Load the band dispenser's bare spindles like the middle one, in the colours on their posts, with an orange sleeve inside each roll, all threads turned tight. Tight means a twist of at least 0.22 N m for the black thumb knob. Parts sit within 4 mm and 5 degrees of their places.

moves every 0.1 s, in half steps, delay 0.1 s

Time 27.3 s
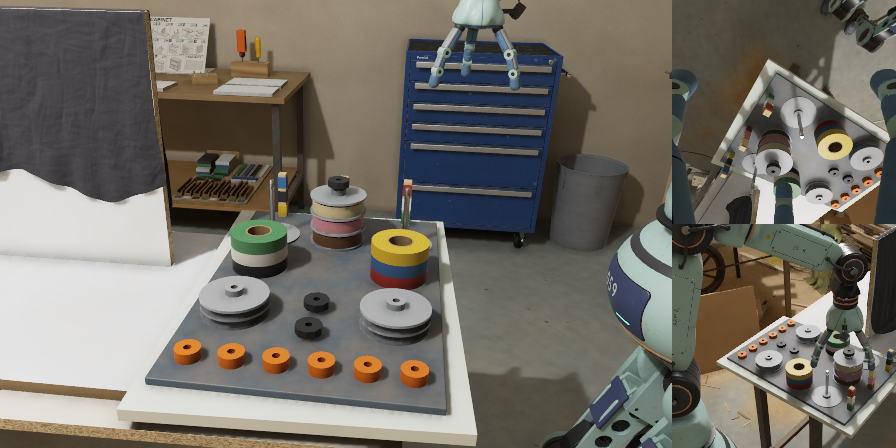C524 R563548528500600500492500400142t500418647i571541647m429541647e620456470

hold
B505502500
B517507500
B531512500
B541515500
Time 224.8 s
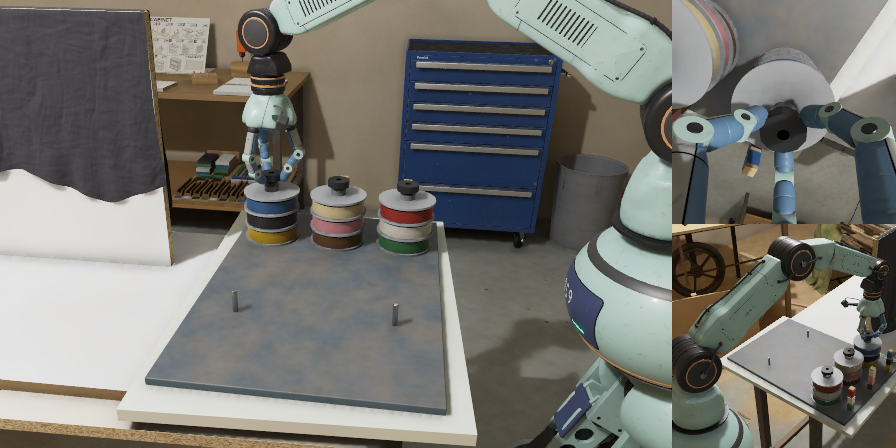C524 R471590510500600500408500539032t500477646i521512646m478513646e546498479

R498500501500620500500
R498500501500620500500
R498500501502622499500
R498500501502622499500
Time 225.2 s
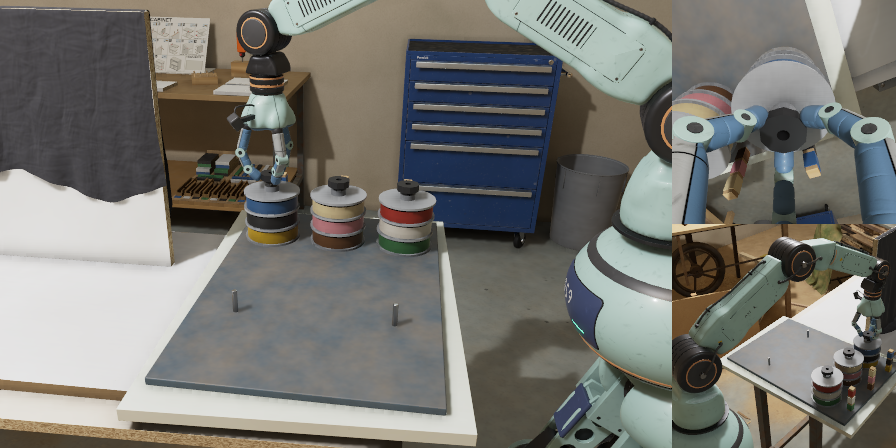C524 R470591511500600500473500596032t500477646i520512646m478513646e546499480

R498500501502618499500
R499500503501618502500
R499500503501620502500
R499500503500622500500
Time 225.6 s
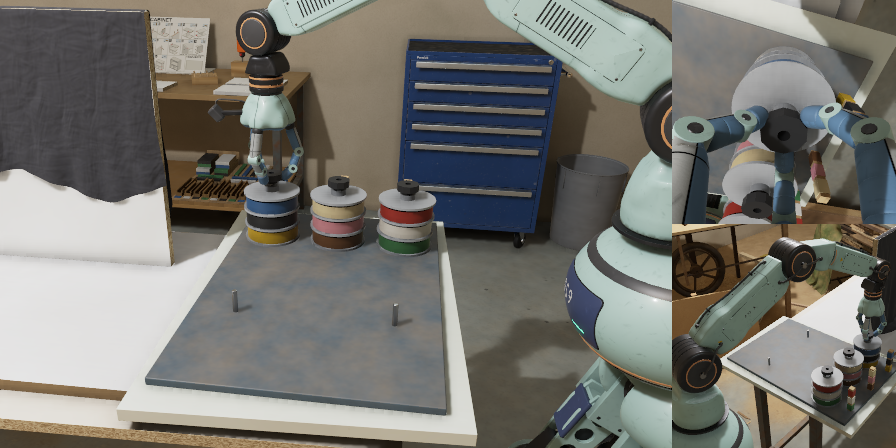C524 R470591511500600500558500581032t500477646i520512646m478513646e546499480

R499500503502620499500
R501500502502620499500
R500500500502612499500t499507497i491495496m511494495
R500500500500576500500t500502499i497498499m504498499
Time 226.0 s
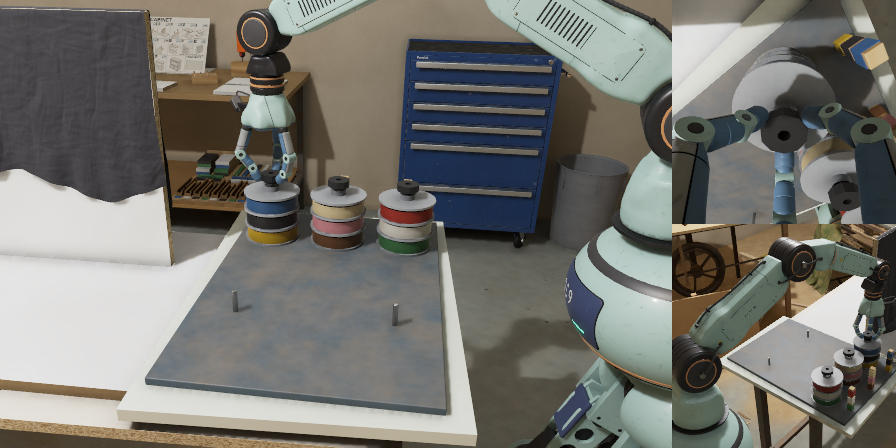C524 R470591511500600500600500506032t500477646i520513646m478514646e546499480

R500500500500532500500t500499500i501500500m499500500
Rt500496500i502501500m497501500
Rt500496500i502502500m496501500
R500502500500500500500
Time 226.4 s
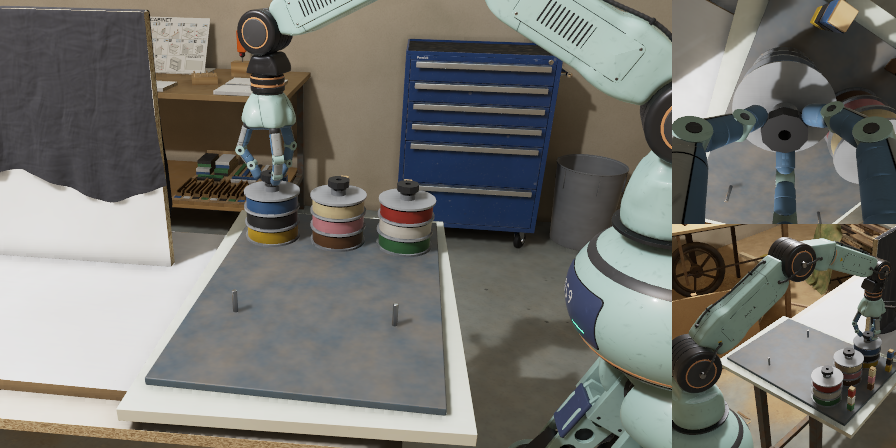C524 R470591511500600500598500482037t500475646i523513647m476515646e546499480

Rm499500500
R500500500500492500500t500498500i502501500m501499500
R501500497500450500500m501499500
R501500497500406500500
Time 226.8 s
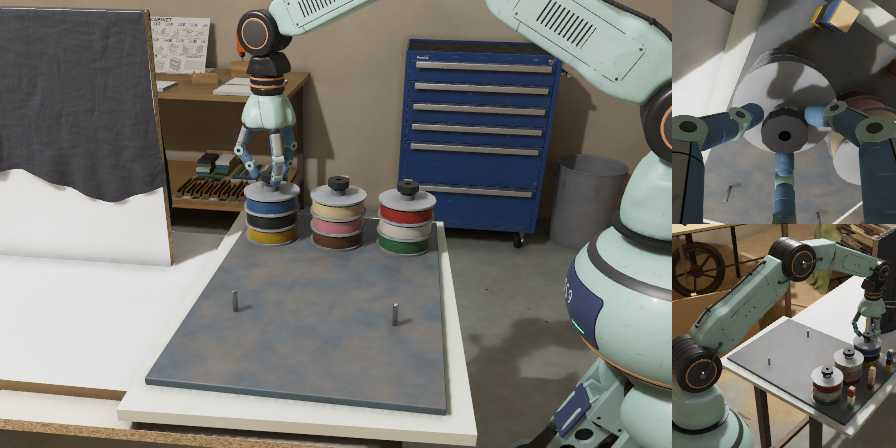C524 R470591511500600500600500498042t500471646i525515647m475515646e546499480

R501500497500386500500
R502500499498382501500
R500500500498380501500
R500500500500382500500
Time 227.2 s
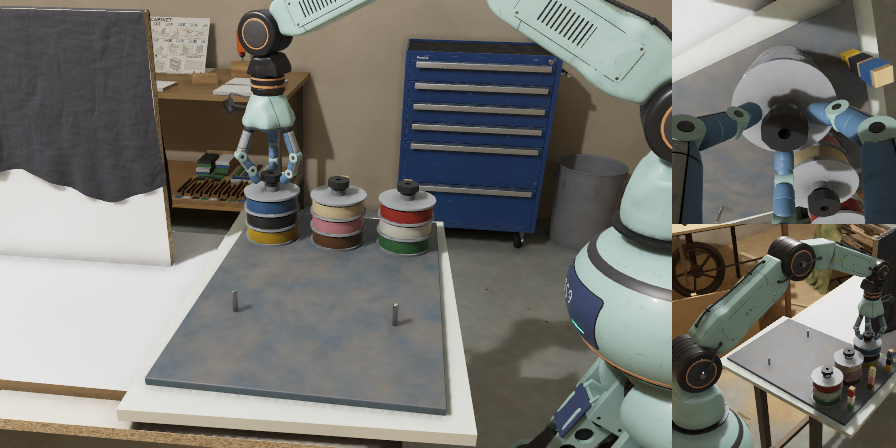C524 R471591511500600500574500567042t500471646i525515647m475515646e546498480

R500500500500378500500
R500500500500380500500
R500500500498378501500
R500500500497378499500
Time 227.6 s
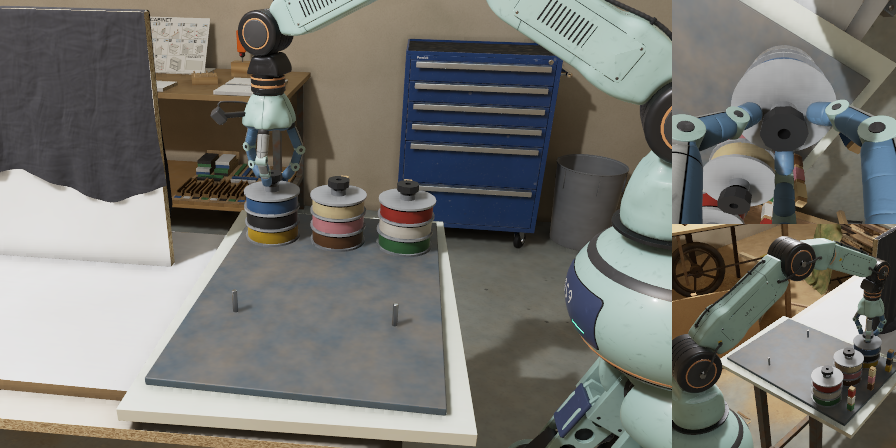C524 R471591511500600500495500600042t500471646i525515647m475515646e546498480

R500500500500378500500
R500500500500382500500
R500500500500382500500
R500500500500380500500
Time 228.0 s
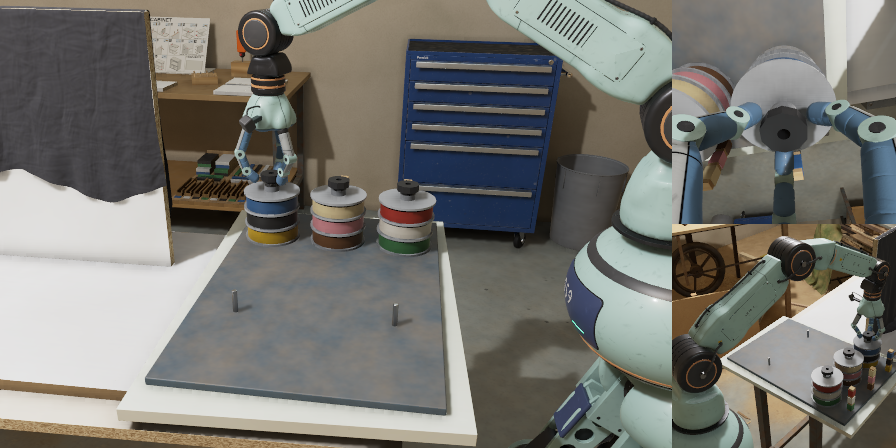C524 R471591511500600500418500558042t500471646i525515647m475515646e546498480

R500500500500380500500
R500500500498380501500
R500500500497378499500
R500500500500380500500
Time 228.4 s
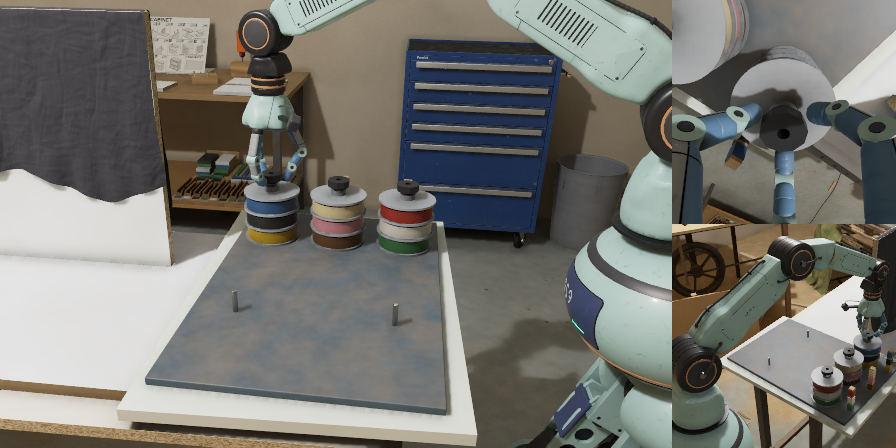C524 R471591511500600500404500472042t500471646i525515647m475515646e546498480

R500500500500380500500
R500500500500380500500
R500500500500380500500
R500500500500380500500
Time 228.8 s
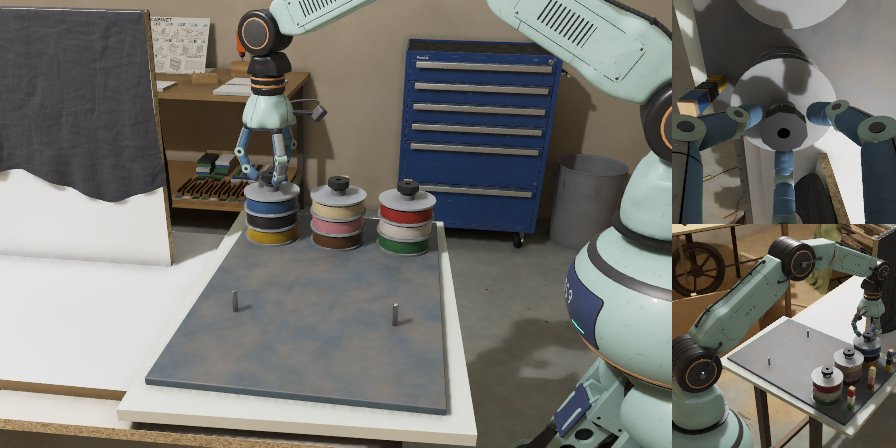C524 R471591511500600500473500404042t500471646i525515647m475515646e546498480

R500500500500382500500
R500500500500382500500
R500500500498380501500
R500500500498386501500t500504500i495497500m504497500
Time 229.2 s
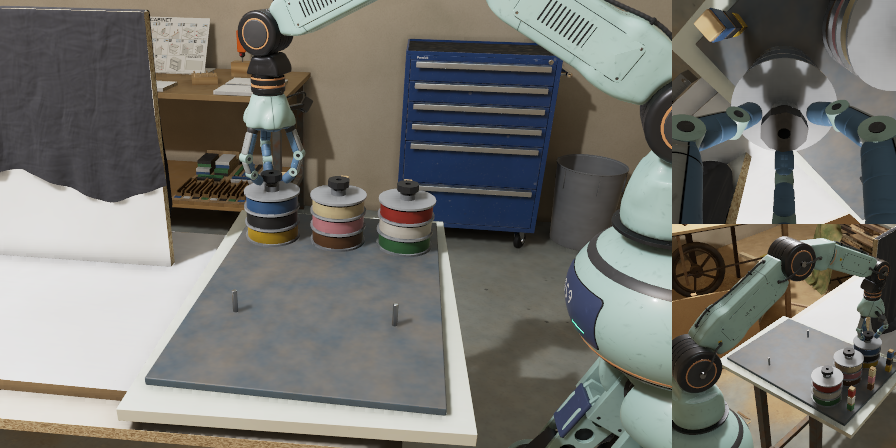C524 R471591511500600500548500413042t500471646i525515647m475515646e546498480

R500500500500428500500
R500500500500468500500t500504500i495497500m504497500
R500500500500492500500t500499500i495497500m504498500
Rt500503499i495496498m505498498
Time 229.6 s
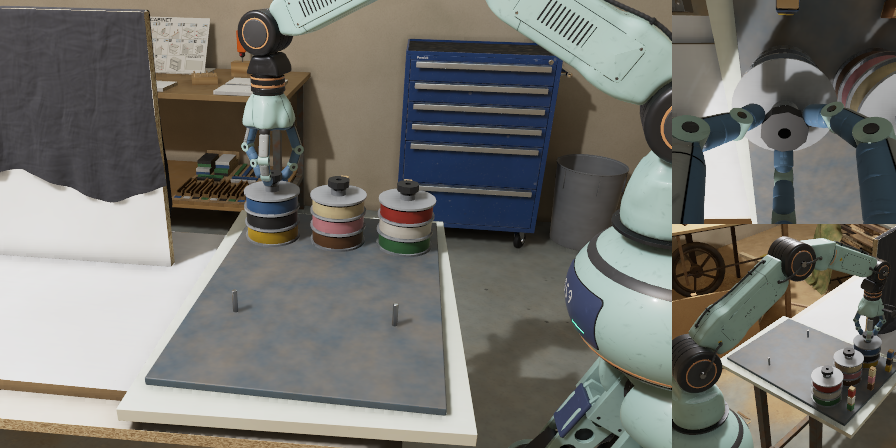C524 R471591511500600500582500442035t500474647i522513647m478512647e546498480

Rt500508497i490493495m510495495
R500500500500500500500t500512496i486491492m514493493
R500500500500508500500
R500500500500550500500t500510496i486492493
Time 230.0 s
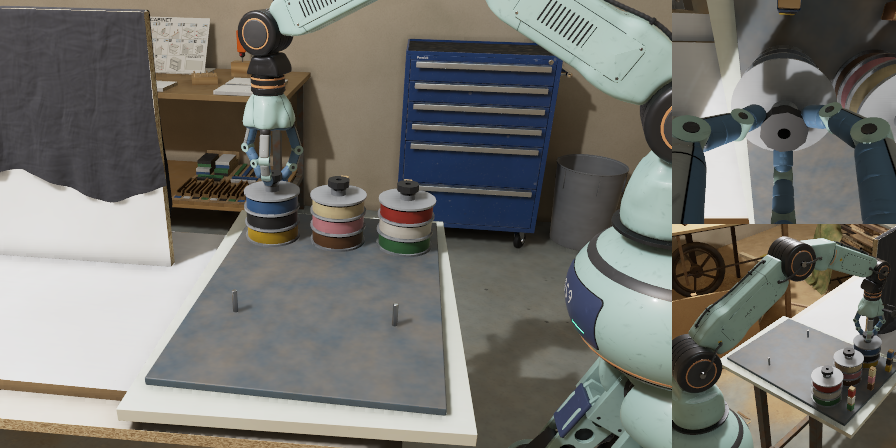C524 R471591511500600500581500441032t500475646i521512647m479512646e546498480

R500498500500594500500
R500498500502614499500
R500500500502618499500
R500500500500620500500
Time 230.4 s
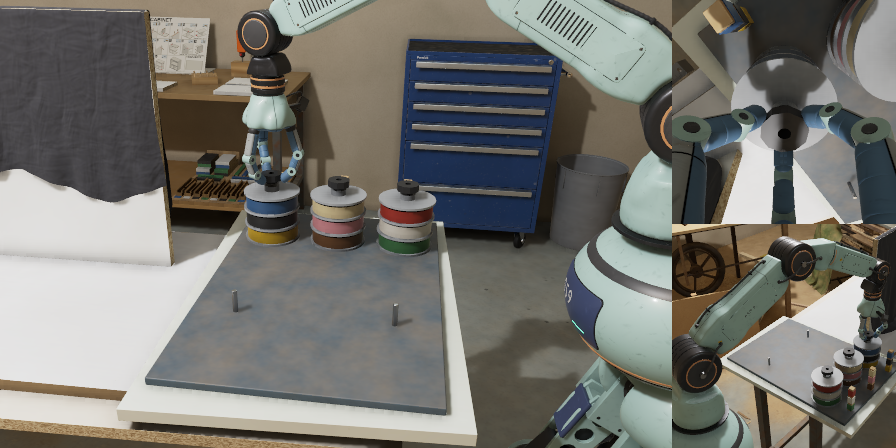C524 R470591511500600500504500400032t500475646i521512647m479512646e546498480

R500498500500622500500
R500498500500618500500
R500500500500620500500
R500498500500620500500
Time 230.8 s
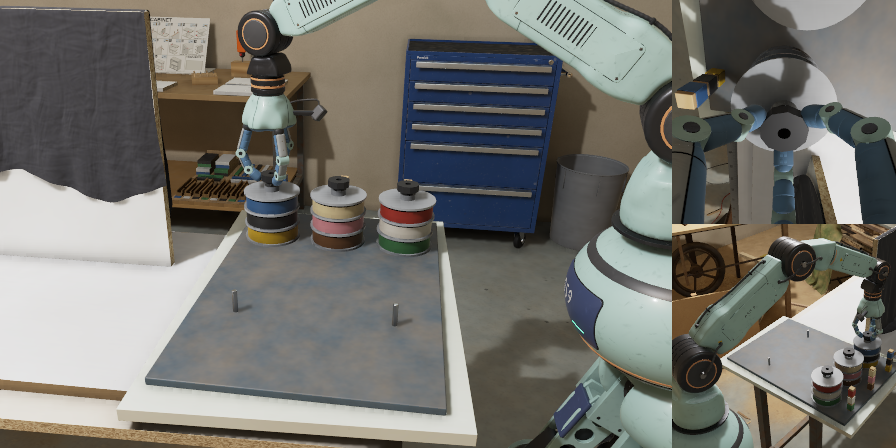C524 R471591511500600500432500426032t500475646i521512647m479512646e546498480

R499498498502620499500
R499500498502622499500
R499500498500620500500
R500498500500622500500i486494494m513494495
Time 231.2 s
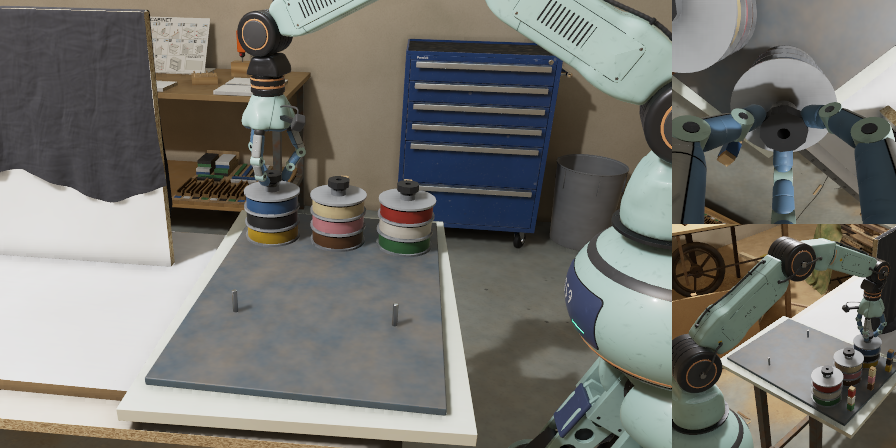C524 R471591511500600500400500506032t500475646i521512646m479511646e546499480

R500498500500620500500
R499500498500620500500
R499500498502620499500
R500498500502622499500
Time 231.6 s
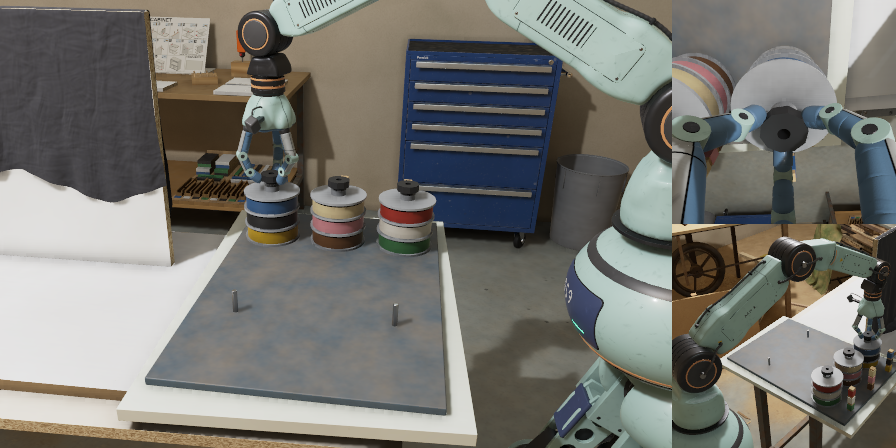C524 R471591511501600500452500588033t500475646i520513646m478511646e546499480

R500498500501622502500
R500500500501620502500
R498500501500620500500
R498498501500618500500
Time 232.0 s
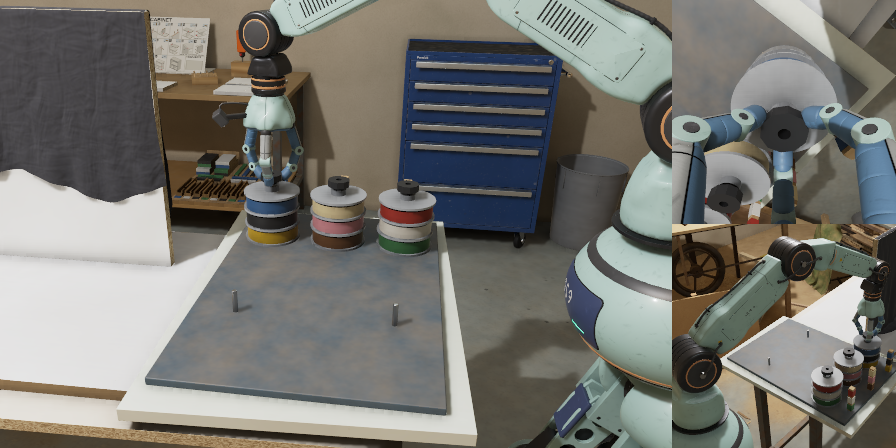C524 R471591511500600500528500596033t500475646i520513646m478511646e546499480

R500498500502620499500
R500500500502622499500i487492494m515494494
R500500500500620500500
R500498500500620500500
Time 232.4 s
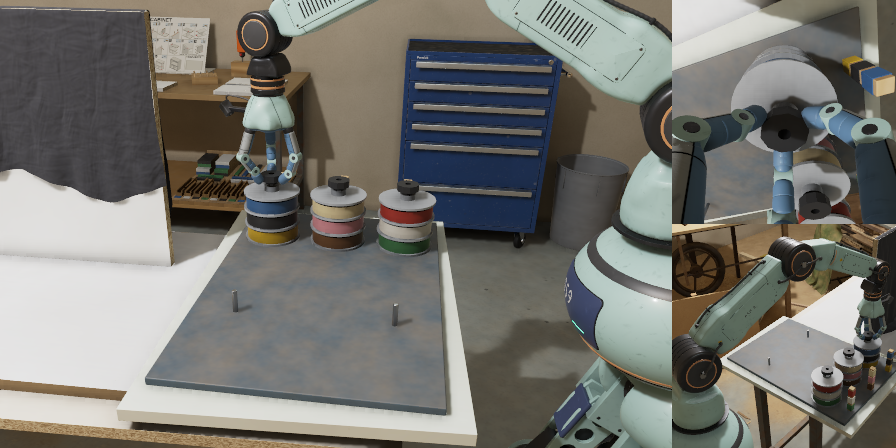C524 R471591511500600500593500538032t500475646i521513646m479512646e546499480

R500498500502612499500t500507498i489494496m511495496
R500500500502574499500t500502499i496498499m503498499
R500500500500532500500t500499500i500501500m499500500
Rt500497500i502502500m497501500
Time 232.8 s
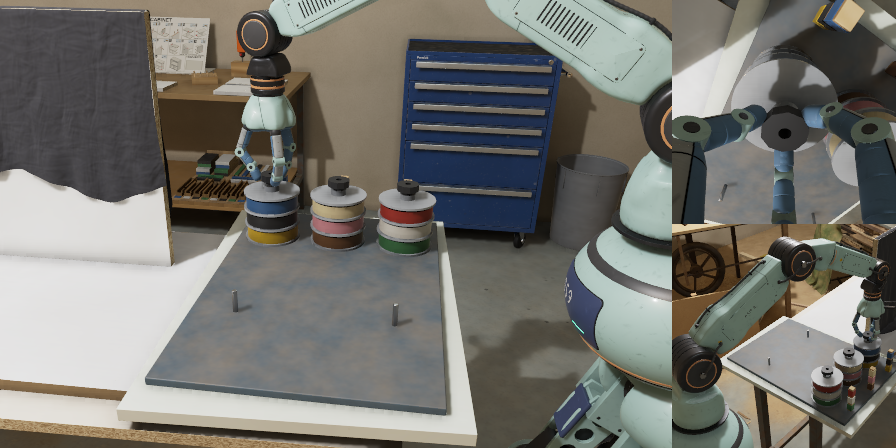C524 R470591511500600500598500483035t500474646i522513647m478512647e546499480

Rm497501500
R500500500
Ri502501500m498501500
R500500500500492500500m499501500
R500500500500450500500t500499501m499501500
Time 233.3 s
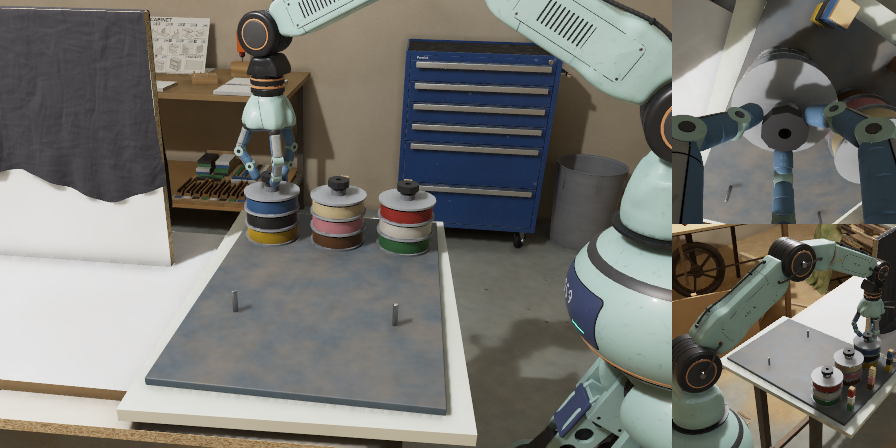C524 R470591511500600500599500483040t500472646i524515647m475514647e546499480

R500500500500406500500
R500500500500384500500
R500500500498378501500t500499500
R500500500498378501500
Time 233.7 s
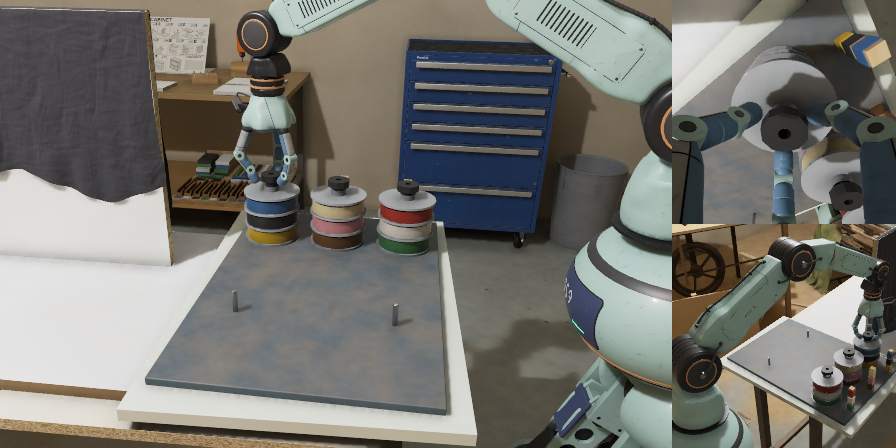C524 R470591511500600500581500559042t500471647i525515647m475514647e546499480

R501500502498380501500
R500500500500382500500
R500500500500380500500
R500500500500380500500
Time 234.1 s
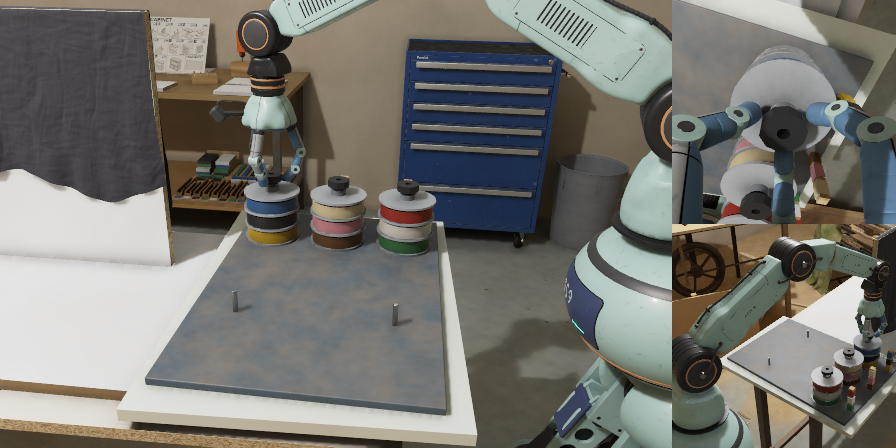C524 R470591511500600500505500600042t500470647i525515647m475514647e546498480

R500500500498380501500i501499500
R500500500498378501500
R500500500500380500500
R500500500500380500500
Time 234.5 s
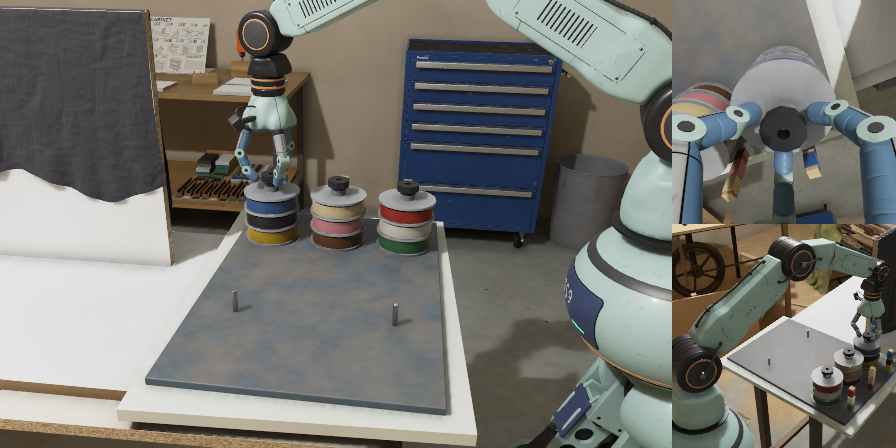C524 R471591511500600500433500575042t500470647i525514647m475514647e546498480

R500500500500378500500
R500500500500380500500
R500498500499380498500
R500498500499378498500
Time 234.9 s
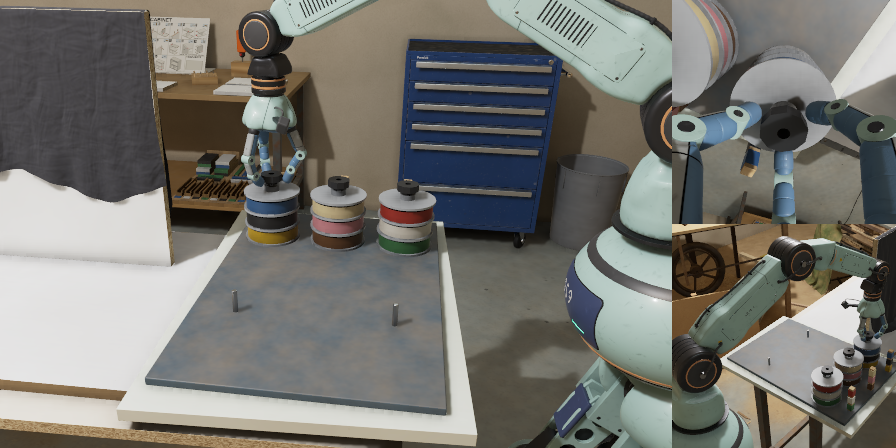C524 R471591511500600500400500495042t500470647i526514647m475514647e546498480

R500500500498380501500
R500502500498382501500
R500500500500382500500
R500500500500380500500
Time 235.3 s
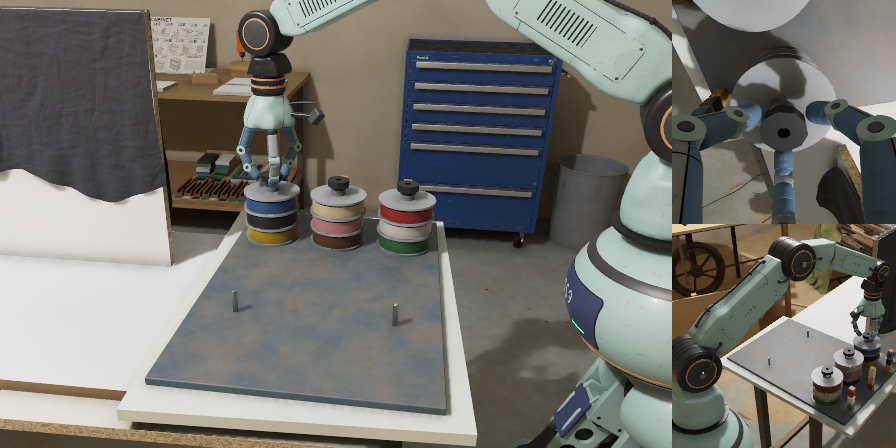C524 R471591511500600500442500419043t500470647i526514647m475514647e546499480

R500500500500380500500
R500500500500382500500
R500500500500378500500
R500500500498380501500
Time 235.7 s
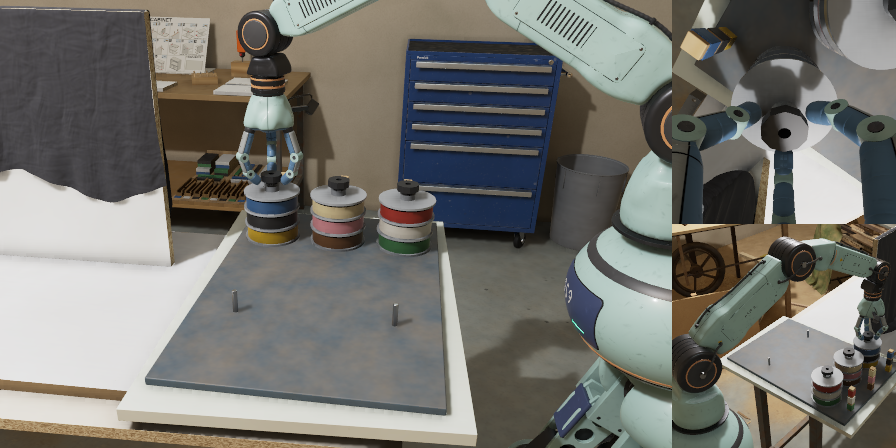C524 R471591511500600500527500404043t500470647i526514647m475514647e546499480

R500500500498388501500t500505500i494497500m505498500
R500500500500426500500
R500500500500468500500t500505500m505498500
Rt500505500i499499499m500500499
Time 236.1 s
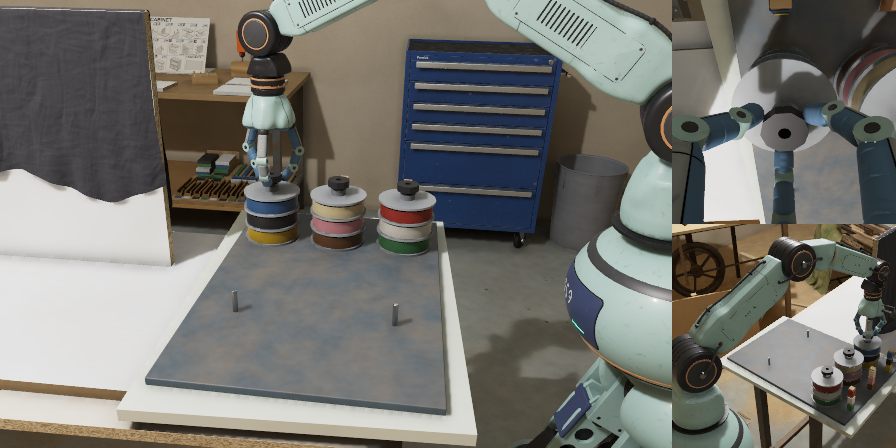C524 R471591511500600500581500441036t500474647i522513648m477513647e546499480

Rt500503499i495496498m504498499
Rt500506497i489493495m509495496
Rt500510496i484490493m515492494
R500500500500508500500t500509496i486491493m513493494
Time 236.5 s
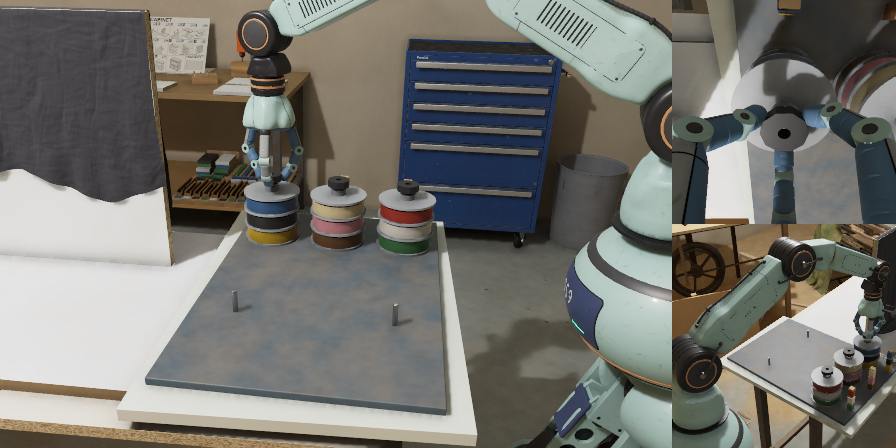C524 R471591511500600500582500442033t500476646i521513647m478512646e546499480

R500500500500550500500t500507497i489492495m510494496
R500500500502594499500i489493495
R500500500502616499500
R500500500500618500500t500509497i487493495m511493496
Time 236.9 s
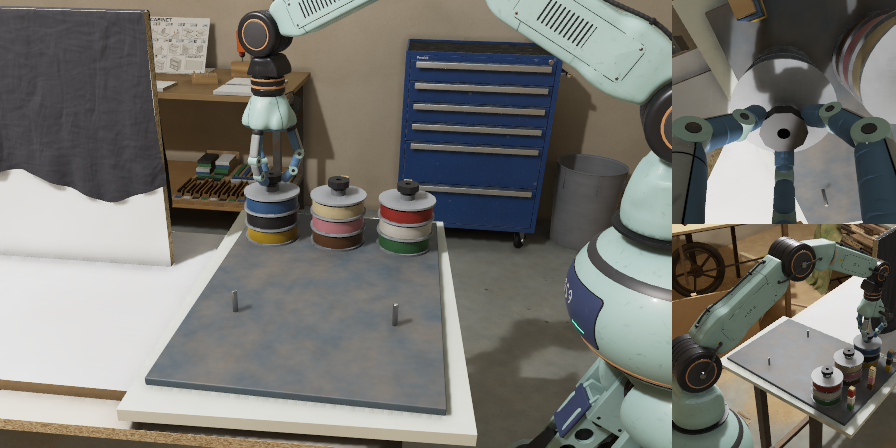C524 R471591511500600500537500407033t500475646i521512647m479513646e546499480

R500500500500620500500t500510496i486492494m512493495
R500500500502620499500t500511496i484492493m513492494
R502500499502622499500
R502500499500622500500
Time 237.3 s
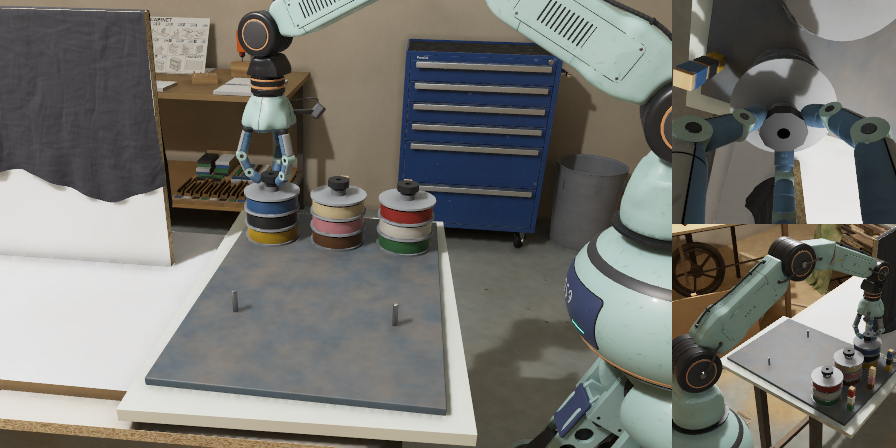C524 R471591511500600500441500419032t500476646i521512647m479512646e546498480

R500500500500620500500
R500500500500618500500
R502500499502620499500
R502500499502622499500
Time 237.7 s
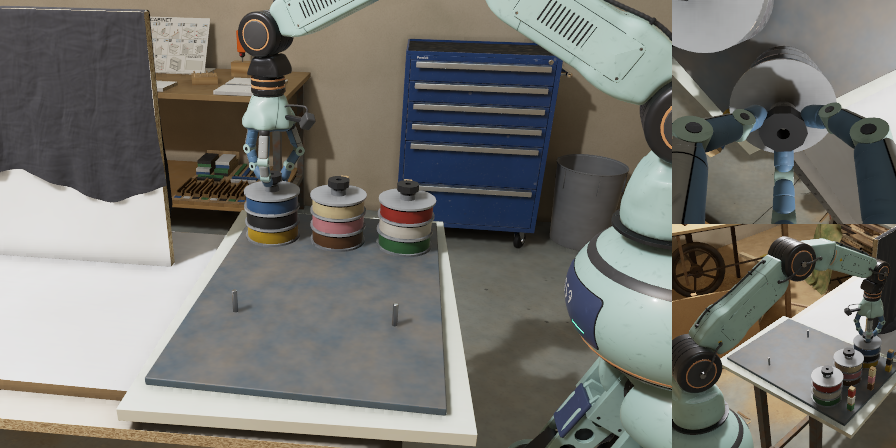C524 R471591511500600500401500484032t500476646i521513647m479512646e546498480

R499500498500620500500
R499500498500620500500
R500500500500620500500i486490493
R500500500500622500500
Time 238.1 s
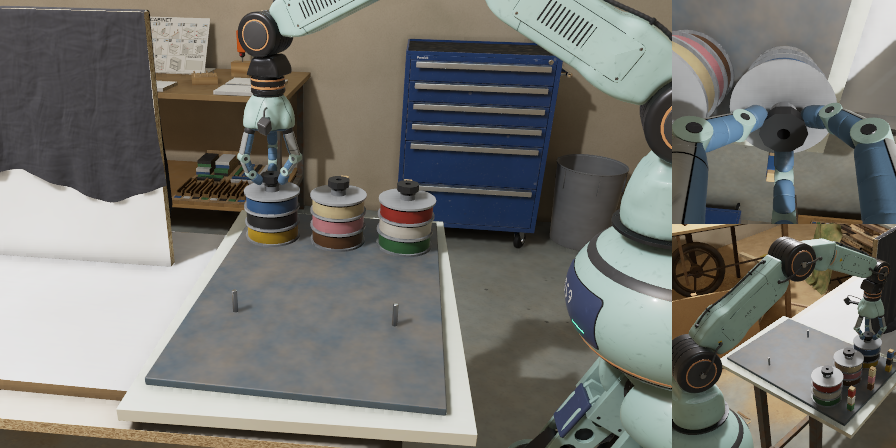C524 R471591511500600500434500575032t500476646i521512647m479512646e546499480

R499500498500620500500
R499500498502620499500
R499500498502620499500
R499500498500618500500
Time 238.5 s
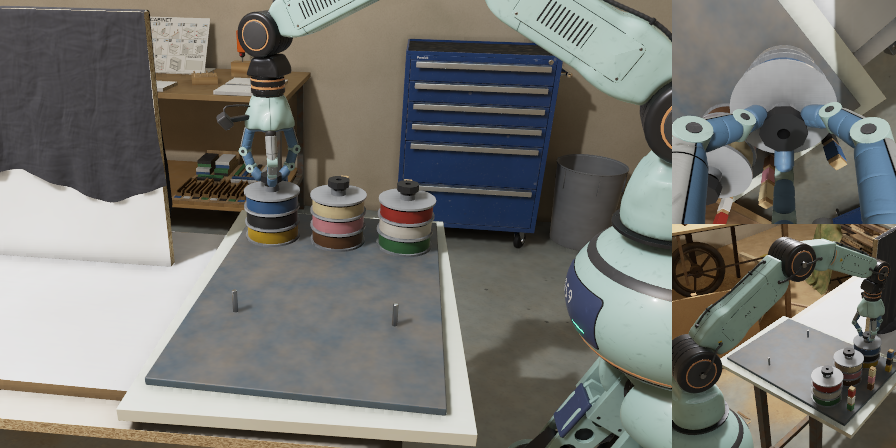C524 R471591511500600500506500600032t500476646i521512647m479513646e546499480

R499500498500620500500
R499500498500622500500
R499500498502620499500
R500500500502620499500
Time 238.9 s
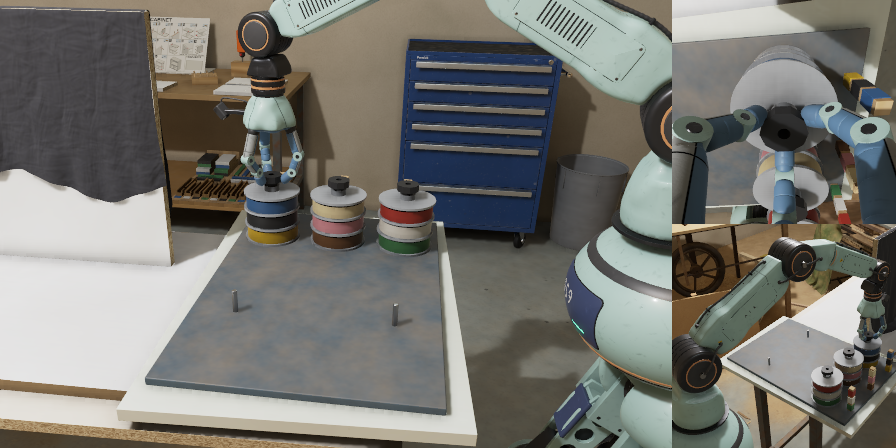C524 R471591511501600500588499548032t500476646i521512647m479513646e546499480

R500500500500620500500
R500500500501614502500t500508497i488493495m510493496
R500500500500576500500t500503499i496498499m503498499
R498498501500530500500t500499500i501501500m499501500
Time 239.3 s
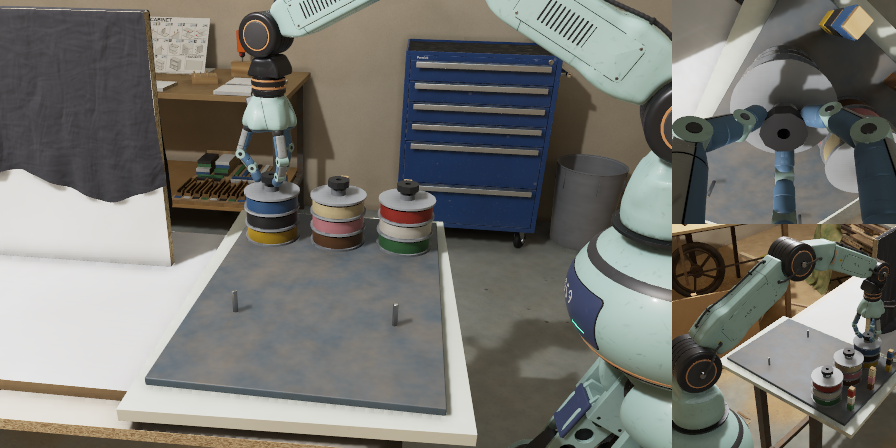C524 R471591511500600500599500484034t500475647i522512647m479513647e546498480

R498500501500508500500t500497500i503502500m497502500
Rt500496500i503502500m497502500
hold
Ri502501500
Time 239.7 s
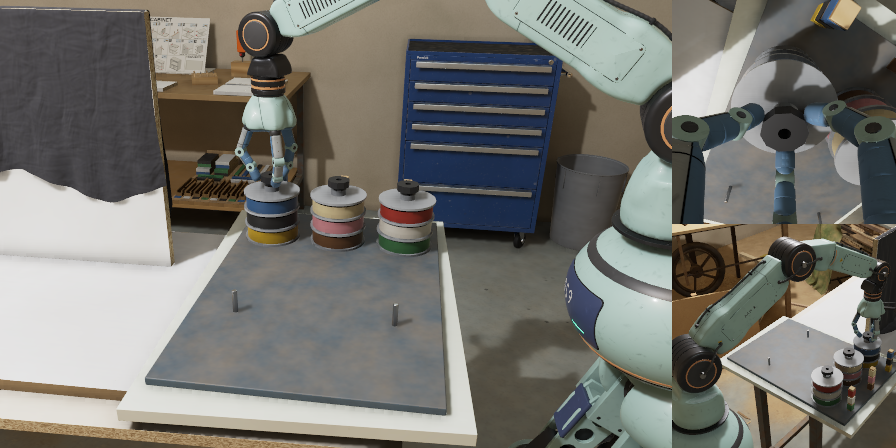C524 R470591511500600500598500482041t500471647i525515647m476515647e546499480

R500500500500492500500m499500500
R502500499500452500500i501500499
R502500499500406500500t500499500m499499500
R500500500500384500500
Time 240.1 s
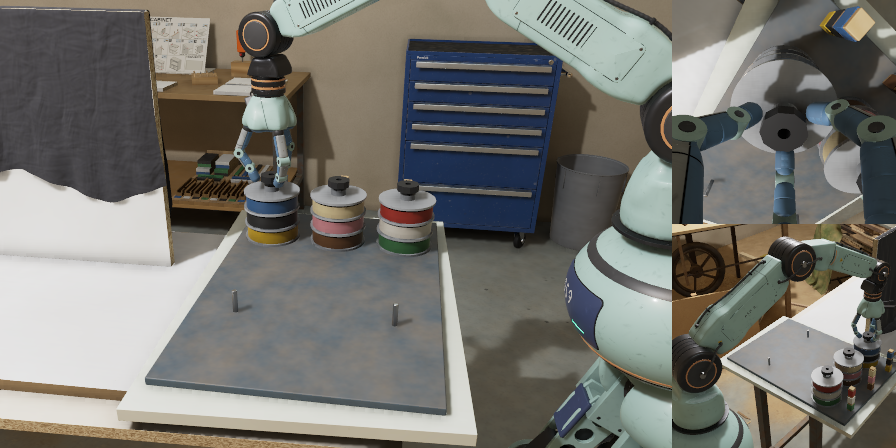C524 R471591511500600500599500517042t500471647i526515647m475515647e546498480

R500500500500378500500
R500500500500378500500
R500500500498382501500
R500500500498382501500
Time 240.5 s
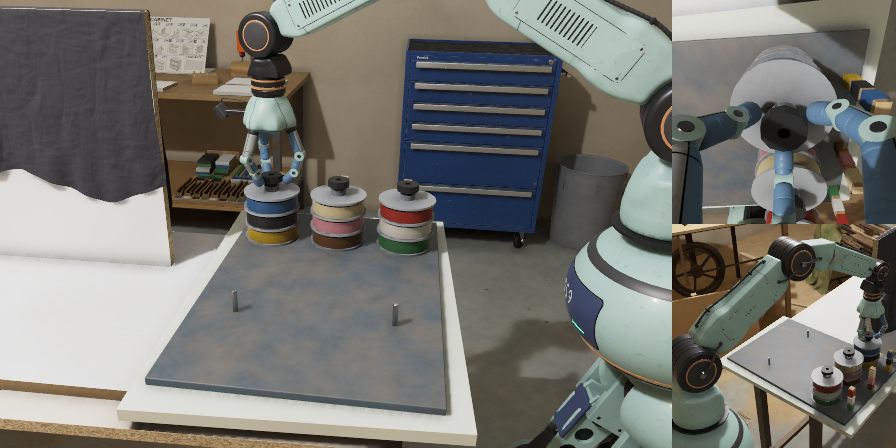C524 R471591511500600500538500593043t500470647i526515646m475515647e546498480

R500500500500380500500
R500500500500380500500
R500500500500382500500
R500500500500380500500
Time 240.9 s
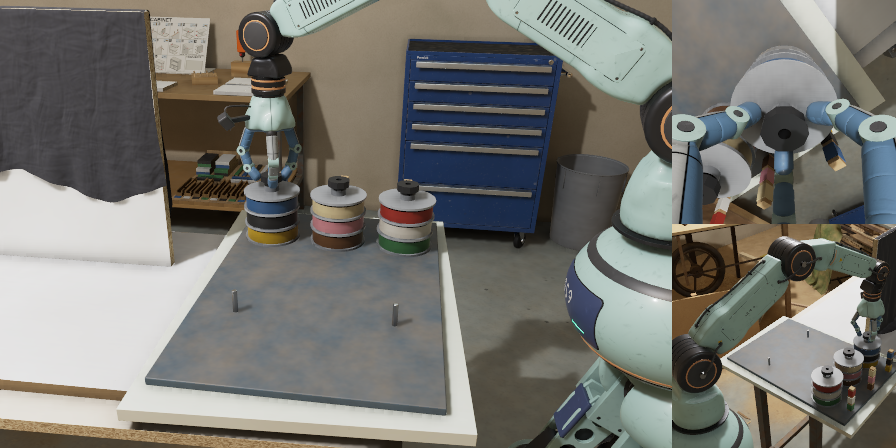C524 R471591511500600500462500592043t500470647i526515646m475515647e546498480

R500498500499380498500
R500498500499380498500
R500500500498380501500
R500502500498380501500
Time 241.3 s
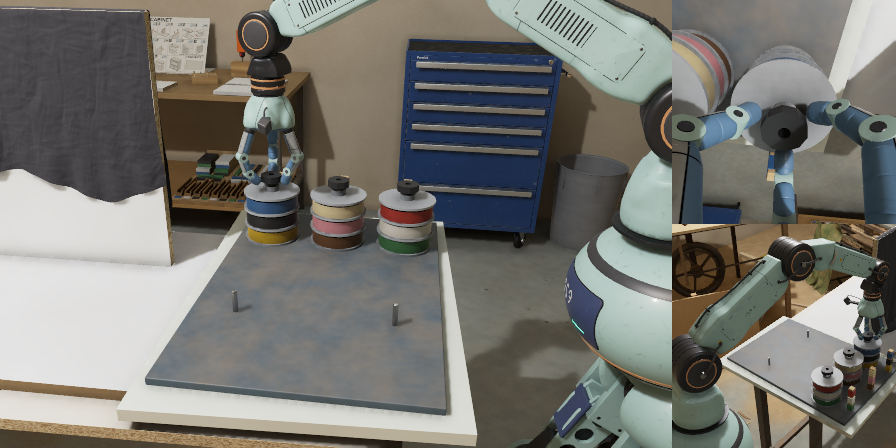C524 R471591511500600500404500527043t500470647i526515646m475515647e546498480

R500500500500380500500
R500500500500380500500
R500500500500380500500
R500500500500378500500
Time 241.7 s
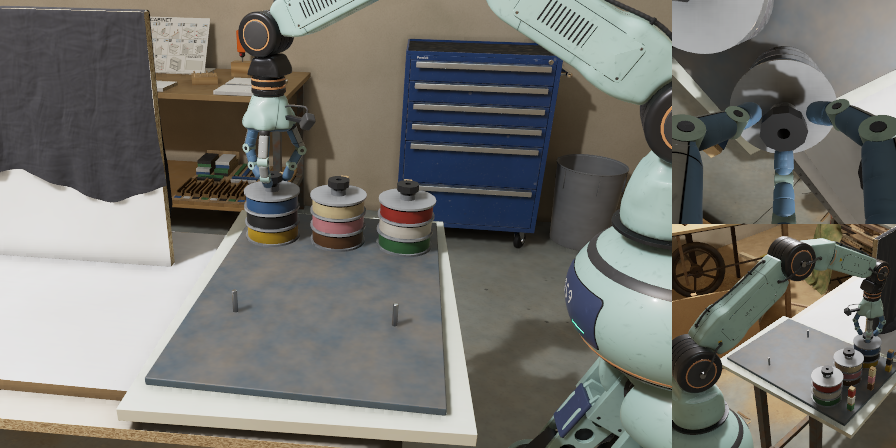C524 R471591511500600500418500443043t500470647i526515646m475515647e546498480

R500500500500378500500
R500500500499382498500
R500500500499380498500
R500500500498378501500
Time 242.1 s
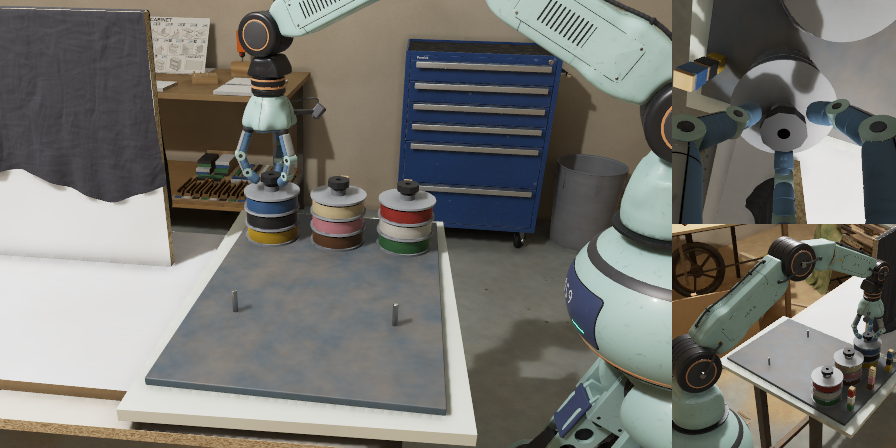C524 R471591511501600500494500400043t500470647i526515646m475515647e546499480

R500500500498378501500
R500500500500380500500
R500500500500390500500t500505500i496498500m505497500
R500500500500426500500
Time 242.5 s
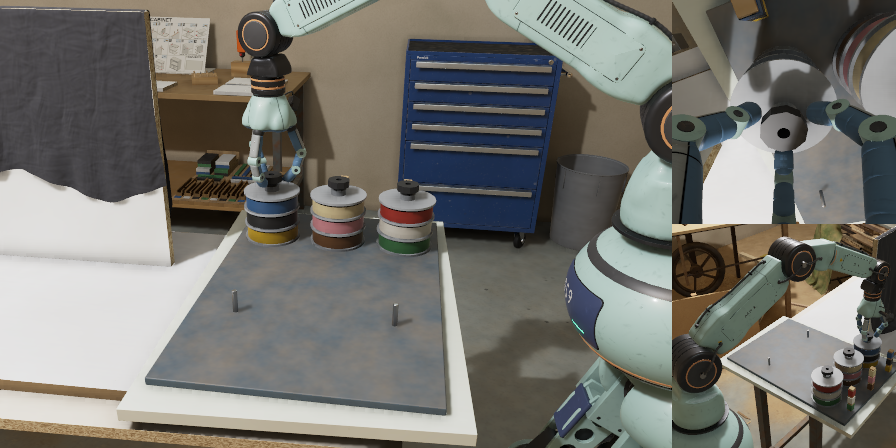C524 R471591511500600500572500431041t500471647i525514646m475514647e546499480

R500500500500468500500t500505500i496498500
R500500500500492500500t500500499i496498500
Ri496498500m501500500
Rt500505498i496497498m506497497
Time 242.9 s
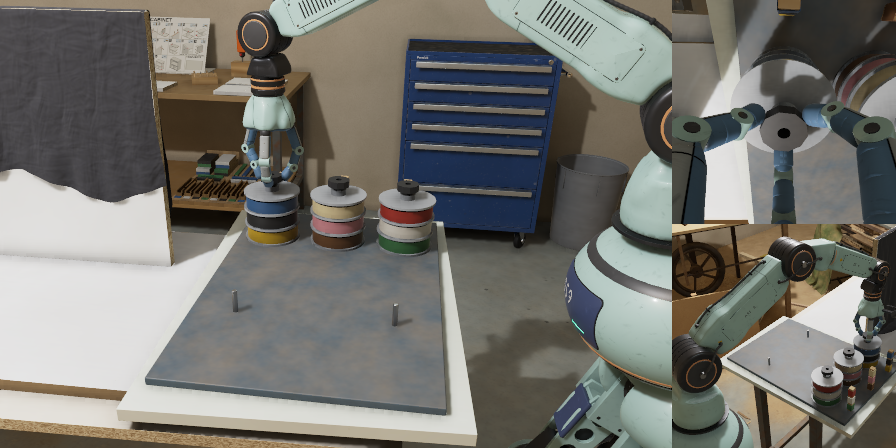C524 R471591511500600500582500442035t500473646i522512647m478512647e546499480

Rt500510497i491495496m512494495
R500500500500508500500
R499500498500550500500i491495496
R501500497500594500500t500508498
R501500497500614500500i489495496m510492496
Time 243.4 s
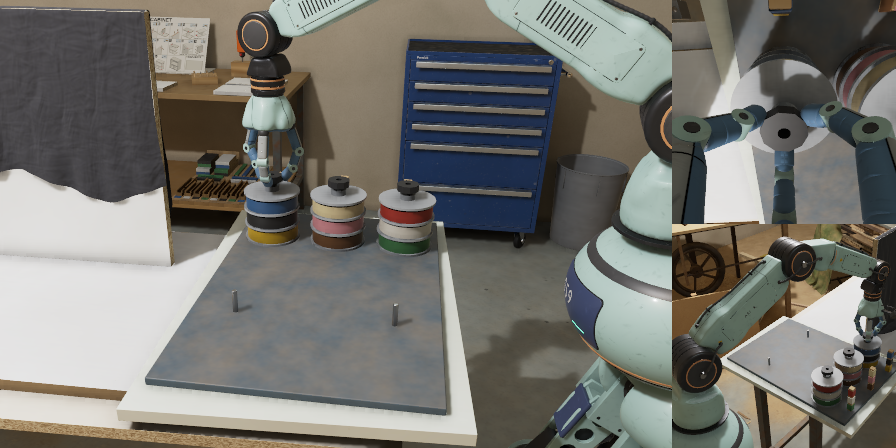C524 R471591511500600500556500417033t500475646i522511646m480512646e546499480

R500500500500618500500t500510497i488495495m511492495
R499500498502622499500t500511496i486495494m512491494
R499500498502620499500t500512496m513491494
R499500498500620500500
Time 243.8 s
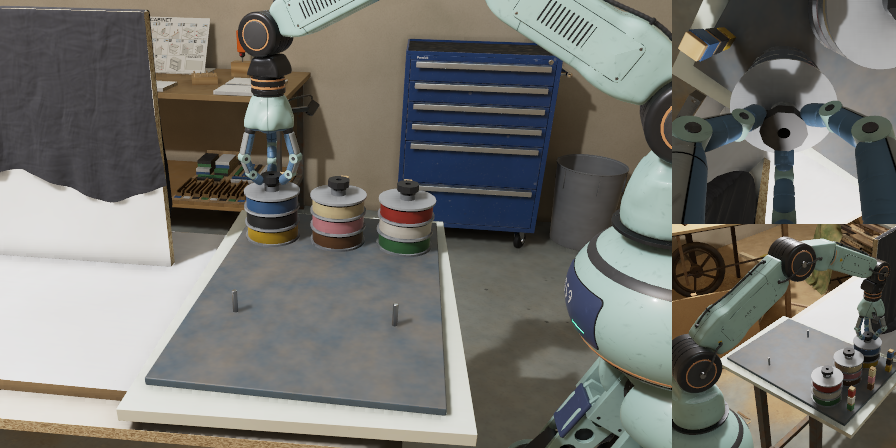C524 R471591511500600500481501402032t500475647i522511646m479512647e546498479

R499500498500618500500
R499500498500620500500
R499500498500620500500
R499500498500622500500
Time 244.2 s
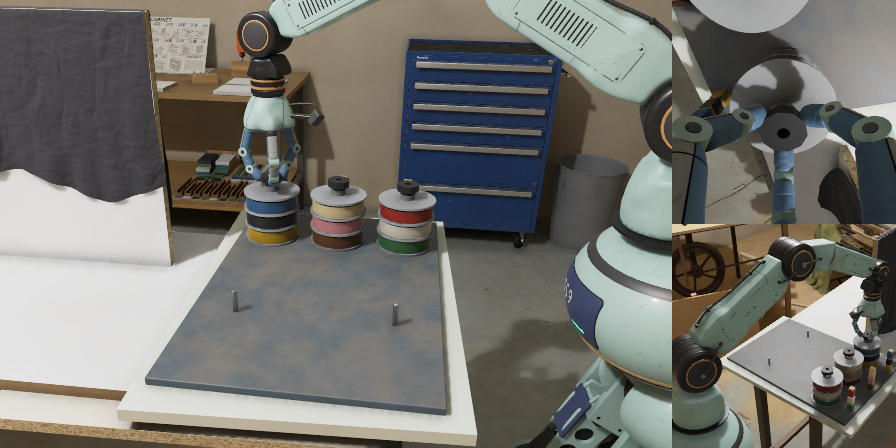C524 R471591511500600500407500463032t500475647i521512646m479512647e546499480

R497500499500620500500
R497500499500618500500
R497500499500620500500
R497500499500620500500
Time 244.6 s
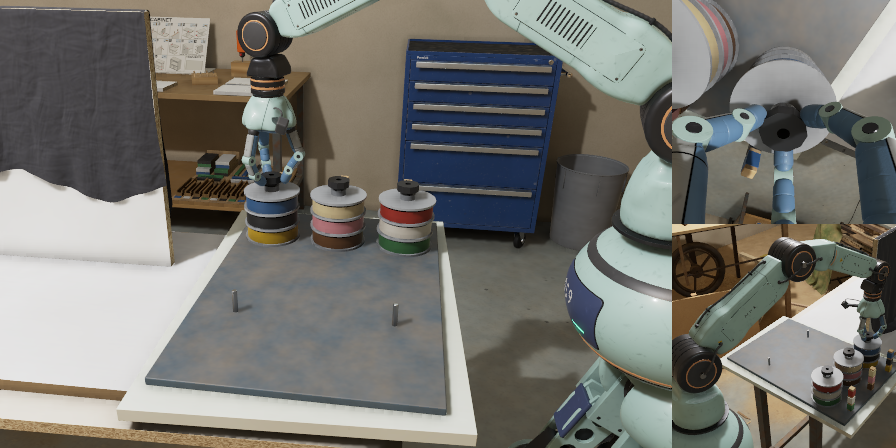C524 R471591511500600500408500539032t500475647i521512646m479512647e546499480

R498500501502620499500
R498500501503620501500
R498500501501622502500
R500500500501620502500
